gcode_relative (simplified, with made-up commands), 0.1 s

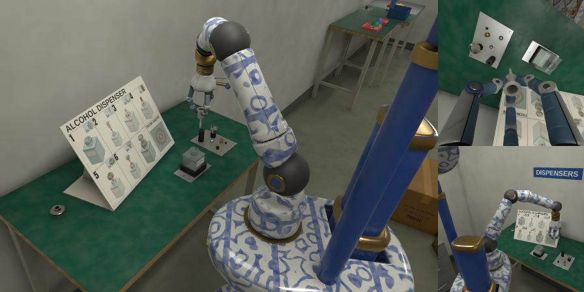R 315 -437 193, 1 0 -100, 54 84 0, 18, tips 0 -15 146, 16 9 146, -15 8 146. Base. Camera 226 635 792, 1 -82 -57, -99 -8 10

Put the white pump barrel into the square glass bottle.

G91 G1 X0.8 Y23.0 Z4.3 A0.2 B0.1 C-2.3 S3.2
